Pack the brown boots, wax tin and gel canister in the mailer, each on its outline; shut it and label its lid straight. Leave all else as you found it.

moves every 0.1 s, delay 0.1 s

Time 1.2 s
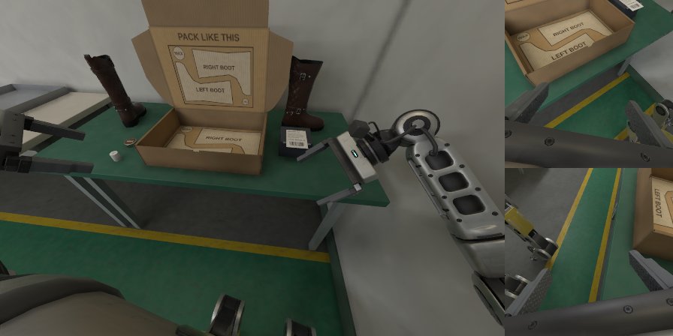C544 R535580320426567500474471592110e597575259 L413557321554567551562509422110e383566237 E517545

hold
R500497500 L500498500
R500491500e500491500 L500491500e500491500
R500483500e500482500 L500483500e500482500
R500477500e500478500 L500477500e500478501
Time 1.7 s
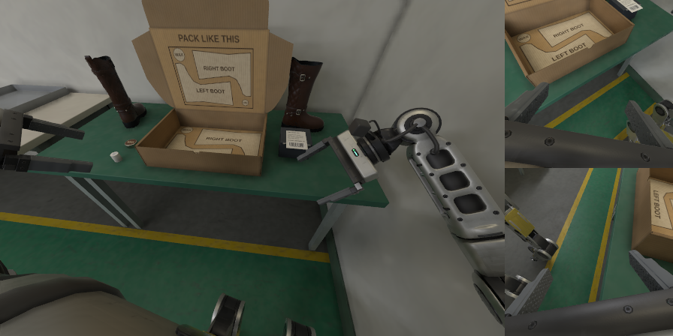C544 R535580320426567500474471592110e597575259 L413556321554567551562509422110e383566238 E517545

R500474500e500477502 L500474500e499477503
R500476500e500478501 L500475500e499477502
R500479500e500479500 L500479500e500479500
R500481500e500480500 L500481500e500480499
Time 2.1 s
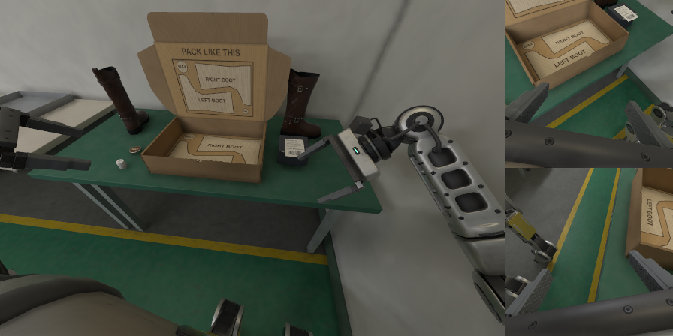C544 R535578320426567500474471592110e597575259 L413555321553568551562509422110e382566238 E517545

R500483500e500481499 L500483500e501481498
R500489500e500485498 L500489500e502485496
hold
hold
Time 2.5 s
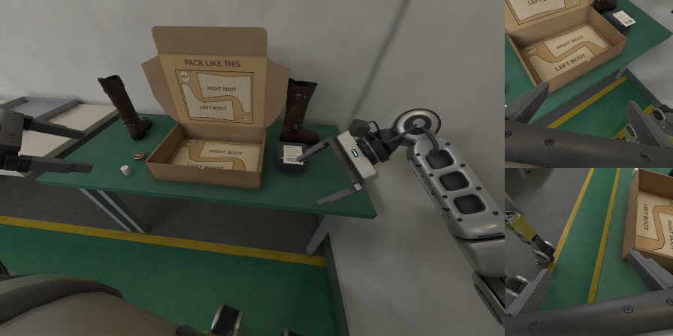C544 R535580320426567500474471592110e597575259 L413557321554567551562509422110e383567238 E517545

hold
hold
hold
B500500502
B500500507
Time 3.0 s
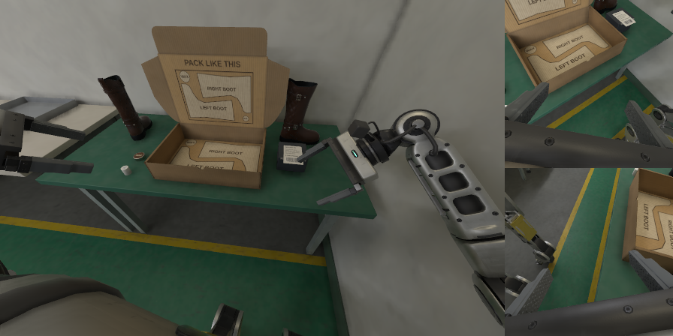C544 R535580320426567500474471592110e597575259 L413557321554567551562509422110e383566237 E517545

B500500516
B500500526
L499500499 B500500535
R499500500 B500500543
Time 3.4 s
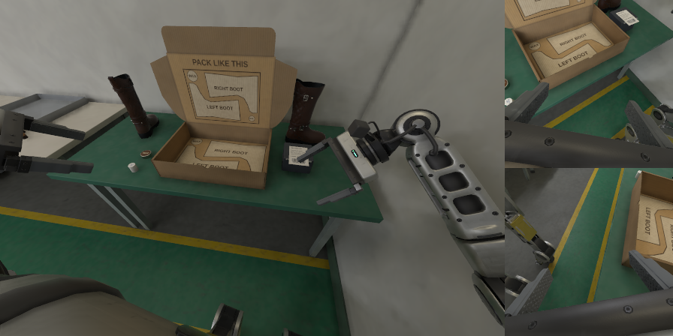C544 R535580320426567500474471592110e596575260 L413557321553567551562509422110e383566235 E517545

B500500550
B500500557
B500500563
B500500568
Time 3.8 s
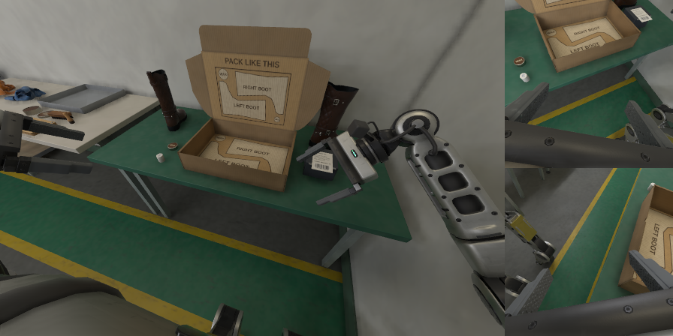C544 R535580320426567500474471592110e596575261 L413557320554567551562509422110e383566234 E517545

L499500500 B500500573
B500500577
R499500500 B500500579
B500500580
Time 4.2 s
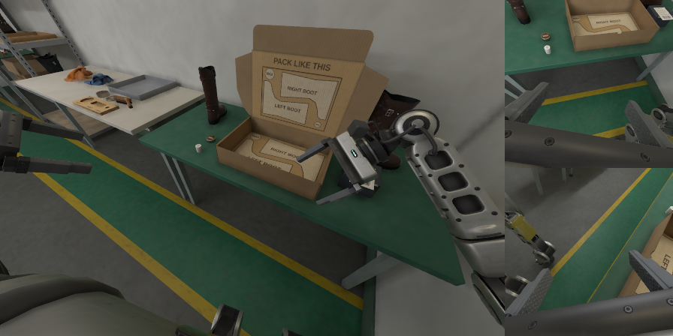C544 R535580320426567500474471592110e596575262 L412557320554567551562509422110e383566234 E517545

B500500580
B500500580
B500500578
B500500576
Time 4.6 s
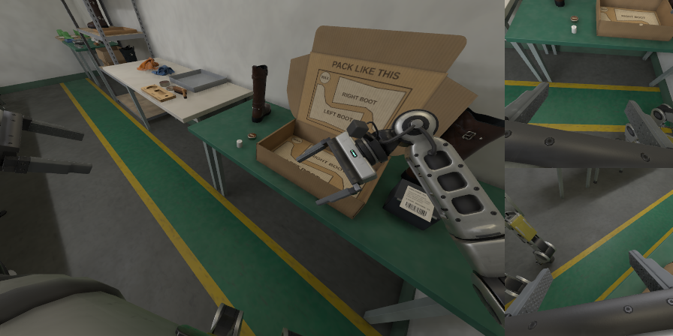C544 R534580320426567500474471592110e596575262 L412557320554567551562509422110e383566234 E517545

B500500572
B500500567
B500500561
R501500500 L501500500 B500500554
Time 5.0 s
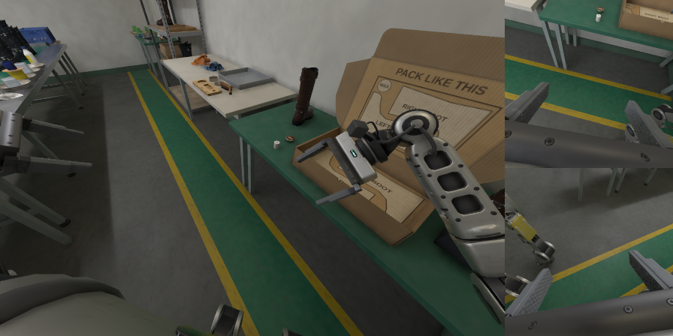C544 R535580320426567500474471592110e597575259 L412557320554567551562509422110e383566237 E517545

B500500547
B500500540
B500500532
B500500523
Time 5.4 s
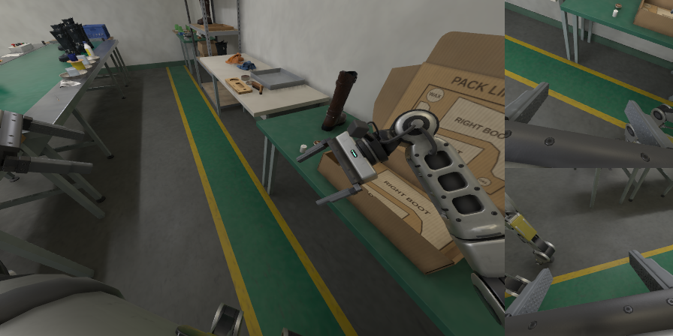C544 R535580320426567500474471592110e597575260 L413557320554567551562509422110e383566236 E517545

R501500500 L501500501 B500500514
B501500504
B505500493
B512500480
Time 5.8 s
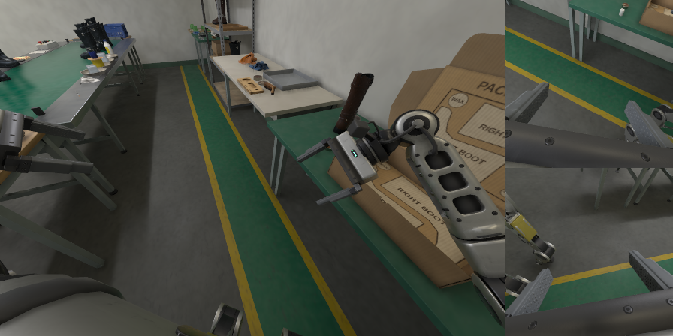C544 R535580320426567500474471592110e598575259 L413557321554567551562509422110e383566238 E517545

L501500501 B520499468
R501500501 L502500502 B527499457
R502500500 B534499447
B540498438
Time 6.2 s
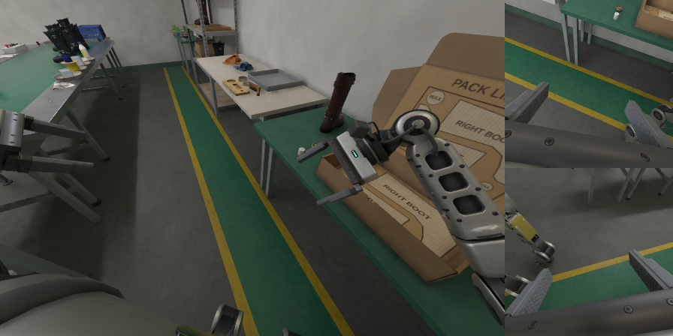C544 R535580320426567500474471592110e597575259 L413557321554567551562509422110e383566238 E517545

B544497432
L501500501 B546497428
B547497425
B548496424
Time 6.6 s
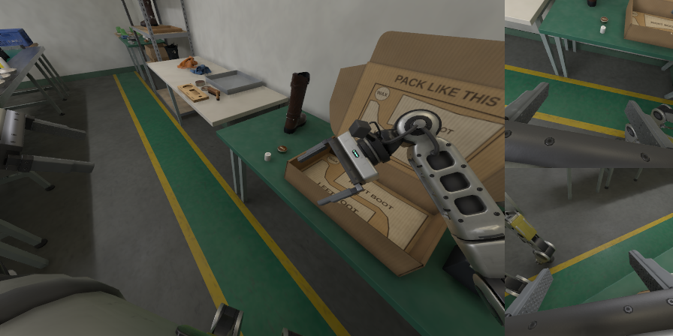C544 R535580320426567500474471592110e599575258 L413557321554567551562509422110e384566244 E517545

B547496426
B544497430
B540498437
B535498445
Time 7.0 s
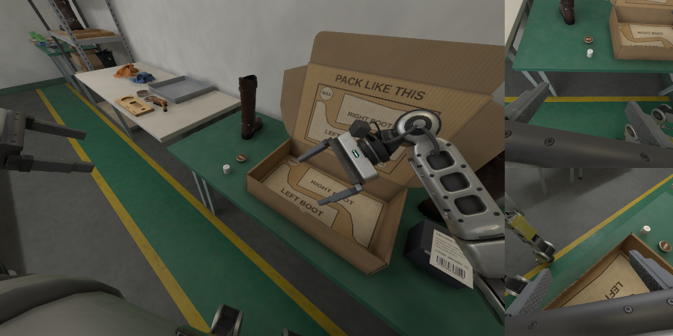C544 R535580320426567500474471592110e599575258 L413557321554568551562509422110e384566242 E517545

B529499454
B522499465
L499500498 B514500477
B506500490
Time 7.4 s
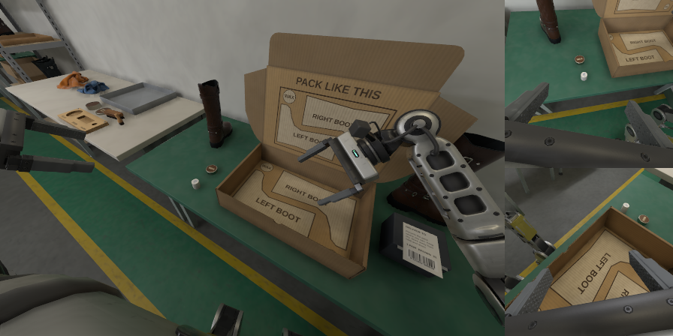C544 R535580320426567500474471592110e598575258 L413557321553568551562509422110e383566238 E517545

R498500500 L498500498
hold
R500500500
hold
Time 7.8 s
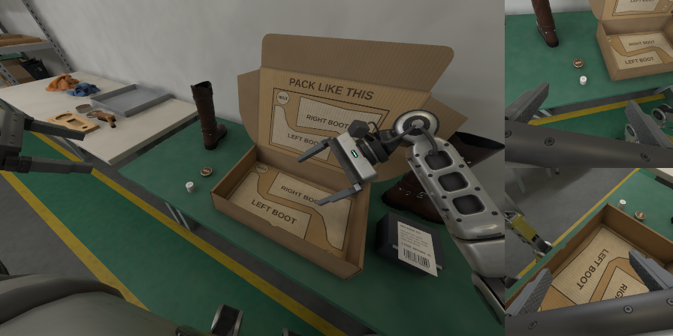C544 R535580320426567500474471592110e597575259 L413557321554567551562509422110e383566237 E517545

hold
hold
E495500
E474498
E443495
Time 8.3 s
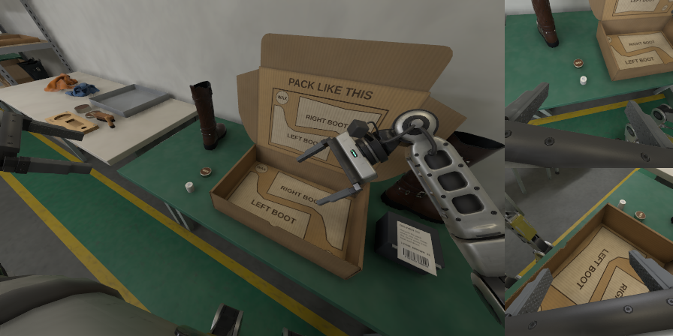C544 R532580321426567498471471591110e596575262 L410557318552567552564509424110e383566234 E515544

E415492
E404491
E414492
E443495
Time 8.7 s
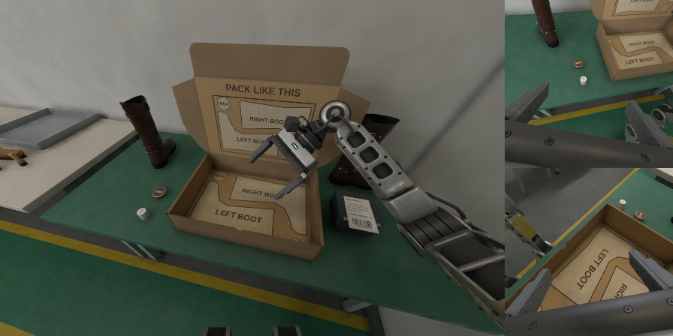C542 R497581326432567471440471575110e578576294 L384558279529567568588509453110e389567190 E494542

hold
hold
hold
hold
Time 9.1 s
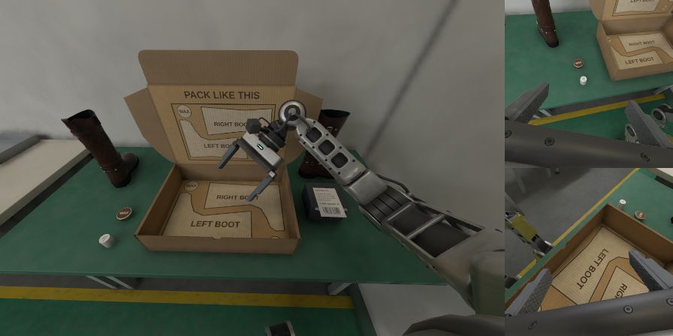C542 R487581325435567464433471568110e571576301 L380558267522567570592509462110e394567179 E488542

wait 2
L498502500501503503462
L495504500502507507500
L493506501503510511500
L491508501505513514500
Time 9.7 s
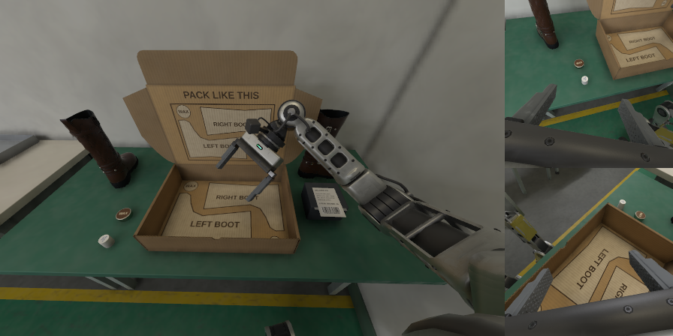C542 R487581325435567464433471568110e571576301 L379559267522568570588517456072e394568180 E488542

L488510501506517518500
L486511501507520521500
L485513500507523524500
L483515500508526527500
